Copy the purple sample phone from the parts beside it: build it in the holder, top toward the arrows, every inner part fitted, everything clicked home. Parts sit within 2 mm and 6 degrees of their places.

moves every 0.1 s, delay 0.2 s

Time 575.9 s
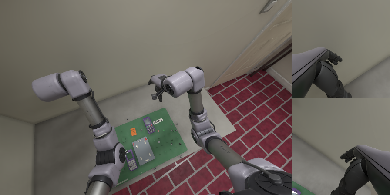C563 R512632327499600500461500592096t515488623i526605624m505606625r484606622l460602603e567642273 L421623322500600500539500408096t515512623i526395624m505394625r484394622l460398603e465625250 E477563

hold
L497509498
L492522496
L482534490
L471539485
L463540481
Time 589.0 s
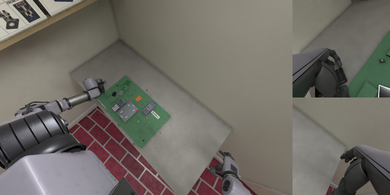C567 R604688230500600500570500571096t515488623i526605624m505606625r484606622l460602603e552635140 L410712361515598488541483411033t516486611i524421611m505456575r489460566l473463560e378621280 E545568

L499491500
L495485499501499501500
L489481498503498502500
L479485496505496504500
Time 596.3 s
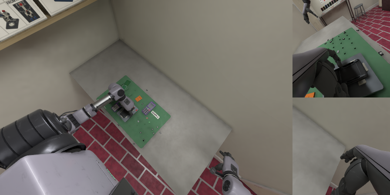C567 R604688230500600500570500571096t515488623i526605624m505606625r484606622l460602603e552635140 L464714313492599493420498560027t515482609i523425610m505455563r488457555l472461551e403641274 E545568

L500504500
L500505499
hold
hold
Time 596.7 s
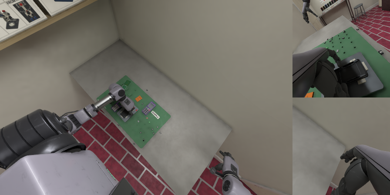C567 R604688230500600500570500571096t515488623i526605624m505606625r484606622l460602603e552635140 L464715313492599493420498560027t515482608i524424610m505455563r488457555l472461551e404642274 E545568

hold
L499501500t501495500i499505499
L499499500t500499500i500501500
Lt500501500i500499500
hold
L500497500t500502500i500498500
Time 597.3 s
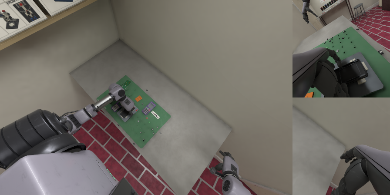C567 R604688230500600500570500571096t515488623i526605624m505606625r484606622l460602603e552635140 L464715313492599493420498560028t515482609i524424610m505455563r488457555l472461551e404642274 E545568

L500493500t500502500i500498501
L500488500t500503501m500501503r500501503l500501502
L500486500t500502500m500501506r500501505l500501504
L500490500m500500507r500501505l500501505
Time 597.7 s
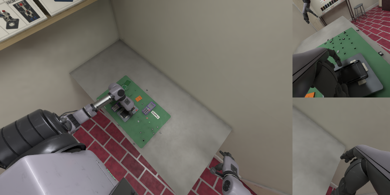C567 R604688230500600500570500571096t515488623i526605624m505606625r484606622l460602603e552635140 L464712313492599493420498560031t515484609i524422611m505455563r488458556l472461551e402641274 E545568

Lm500500506r500501506l500501505
Lm500500506r500501505l500501504
Lr500501505
Lt500497500i500502499l500500502
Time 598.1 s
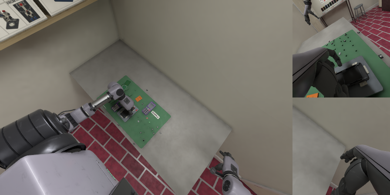C567 R604688230500600500570500571096t515488623i526605624m505606625r484606622l460602603e552635140 L464710313492599493420498560032t515485609i524422611m505456571r489459563l473462558e401640275 E545568

Lt500494500i499505499m500500501
hold
Li499504500
Lt500499500i500501500
